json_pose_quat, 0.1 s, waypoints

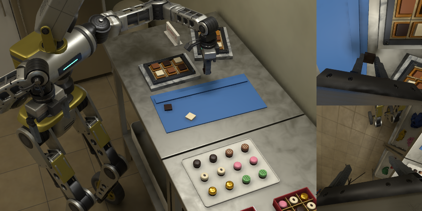R 329 -289 315, 0 0 -100, 0 100 0, 110. L 419 446 73, 0 -1 -100, -68 73 -1, 30. Base. Camera 1203 -876 1329, -45 57 -69, 81 59 -4
{"right": {"position": [0.329, -0.289, 0.315], "rotation": [0.000, 0.000, 1.000, 0.000], "gripper": 0.110}, "left": {"position": [0.419, 0.446, 0.073], "rotation": [0.000, -0.365, 0.931, -0.006], "gripper": 0.030}, "base": [0.000, 0.000, 0.000]}

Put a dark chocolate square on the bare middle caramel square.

{"right": {"position": [0.330, -0.289, 0.315]}, "left": {"position": [0.378, 0.507, 0.073], "rotation": [-0.001, -0.355, 0.935, -0.002], "gripper": 0.027}}
